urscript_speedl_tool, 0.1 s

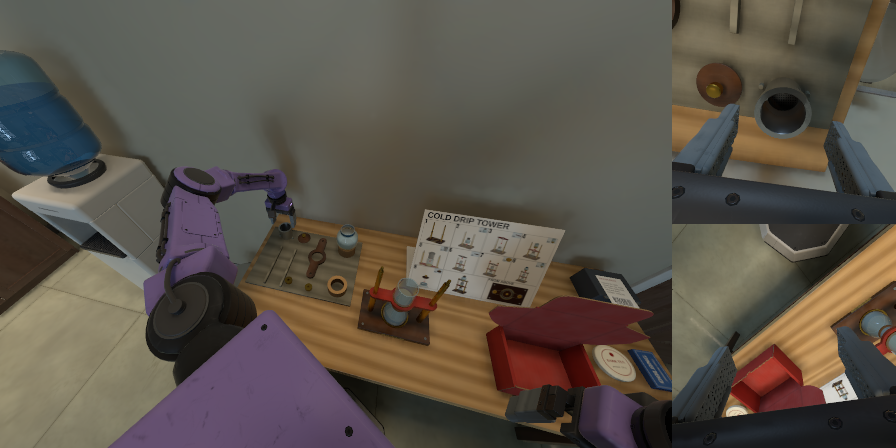R 274 378 -19, 0 100 0, -73 0 68, 94. L -219 690 635, 0 100 0, -97 0 23, 80. Base. Head 43 48. Camera 792, 0 74 67, 100 0 0

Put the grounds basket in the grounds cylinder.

speedl(in_tool([0.000, 0.000, 0.000, 0.00, 0.00, 0.00]), a=5) # right
rq_move(0) # right
speedl(in_tool([0.008, -0.002, 0.081, 0.00, 0.01, -0.08]), a=5) # left
rq_move(39) # left
set_base([0.000, 0.000, 0.00])
set_head([0.00, 0.00])
